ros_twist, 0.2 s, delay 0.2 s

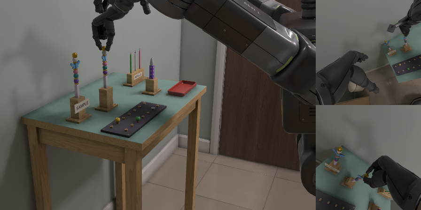R 666 -195 214, 0 0 -100, 99 -17 0, 3, tips 16 34 125, 16 60 125, 7 44 74, -10 40 66, -22 41 59. L 501 54 377, 0 0 -100, -100 0 0, 96, tips 15 12 123, 21 -106 124, 4 -106 125, -13 -107 122, -28 -104 102. Camera 155 1012 507, 24 -90 -36, -96 -26 1

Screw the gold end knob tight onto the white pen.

right_twist: {linear: {x: 0.000, y: 0.000, z: 0.000}, angular: {x: 0.00, y: 0.00, z: 0.00}}
right_gripper: {position: 0.009}
right_thumb: {thumb_x: -0.035, thumb_y: 0.005, thumb_z: 0.000}
right_index: {index_x: 0.035, index_y: -0.003, index_z: 0.001}
right_middle: {middle_x: 0.000, middle_y: 0.000, middle_z: 0.000}
right_ring: {ring_x: 0.000, ring_y: 0.000, ring_z: 0.000}
right_little: {little_x: 0.000, little_y: 0.000, little_z: 0.000}
left_twist: {linear: {x: 0.000, y: 0.000, z: 0.000}, angular: {x: 0.00, y: 0.00, z: 0.00}}
left_gripper: {position: 0.096}
left_thumb: {thumb_x: 0.000, thumb_y: 0.000, thumb_z: 0.000}
left_index: {index_x: 0.000, index_y: 0.000, index_z: 0.000}
left_middle: {middle_x: 0.000, middle_y: 0.000, middle_z: 0.000}
left_ring: {ring_x: 0.000, ring_y: 0.000, ring_z: 0.000}
left_little: {little_x: 0.000, little_y: 0.000, little_z: 0.000}
